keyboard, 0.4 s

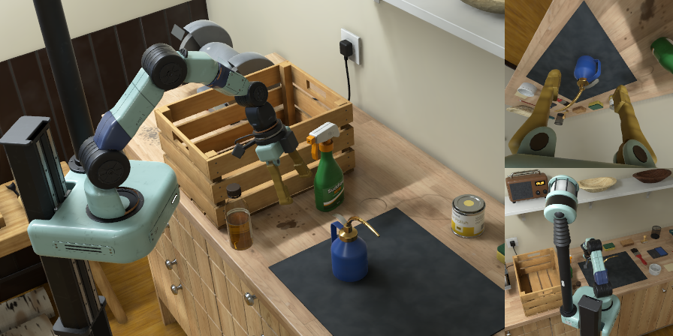R -22 1043 1450, 31 94 -16, 44 0 90, 87. Camera 1254, -6 56 82, 99 11 0

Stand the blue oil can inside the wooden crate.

> d53 f14 s23 e4 l1
